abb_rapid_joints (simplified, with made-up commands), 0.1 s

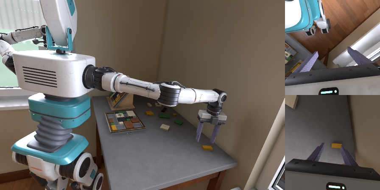R joints 91 103 -98 57 -86 84 -58, 187 -776 55, 0 1 -100, 20 -98 -1, 70. L joints 126 64 -85 133 128 -105 75, 260 239 272, 0 0 -100, 0 100 0, 128. Torso joints 344. Base. Camera -594 -563 548, 92 19 -35, 23 -97 9
T_ROB_R: MoveAbsJ [90.9,103.4,-98.2,56.8,-85.8,84.2,-58.2], v10, fine, tool0;
T_ROB_R: g_MoveTo 70.3;
T_ROB_L: MoveAbsJ [125.9,64.4,-84.5,133.5,128.5,-105.3,75.1], v10, fine, tool0;
T_ROB_L: g_MoveTo 128.0;
Set_torso [344.4];
Set_base [0.0,0.0,0.0];

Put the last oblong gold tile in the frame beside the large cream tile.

T_ROB_R: MoveAbsJ [90.2,99.7,-100.8,48.2,-83.3,82.3,-66.9], v400, fine, tool0;
T_ROB_L: MoveAbsJ [125.9,64.4,-84.5,133.4,128.5,-105.3,75.2], v10, fine, tool0;
